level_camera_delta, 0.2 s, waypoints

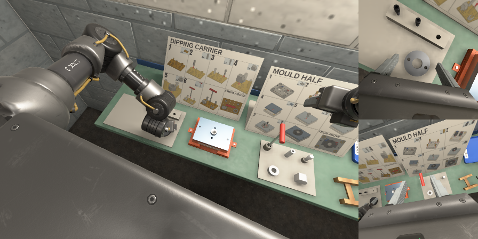R 374 367 265, 21 82 53, 93 0 -37, 60. L -73 691 389, 4 89 46, 100 0 -9, 97. Base. Head 25 58. Camera 731, 0 85 53, 100 0 0

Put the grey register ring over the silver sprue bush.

R500500500 L500514500500500500483 B500500500 E499500
